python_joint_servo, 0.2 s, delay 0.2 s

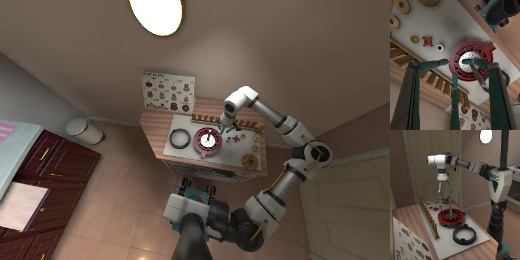R joints 115 32 -95 95 -73 95 135, 501 -56 189, 0 -1 -100, -30 95 0, 40, tips 0 -27 200, 23 14 199, -23 13 199. Torso joints 299. Base. Camera 106 12 943, 43 13 -90, 28 -96 0
arm.servo_j([2.007, 0.565, -1.658, 1.656, -1.266, 1.657, 2.354])
arm.gripper.move(0.040)
arm.move_thumb(0.000, -0.027, 0.200)
arm.move_index(0.023, 0.014, 0.199)
arm.move_middle(-0.023, 0.013, 0.199)
torso.move(0.299)
base.move(0.000, 0.000, 0.000)

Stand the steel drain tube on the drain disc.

arm.servo_j([1.901, 0.703, -1.715, 1.691, -1.379, 1.576, 2.125])
arm.move_thumb(0.000, -0.026, 0.200)
arm.move_middle(-0.023, 0.013, 0.200)
torso.move(0.301)
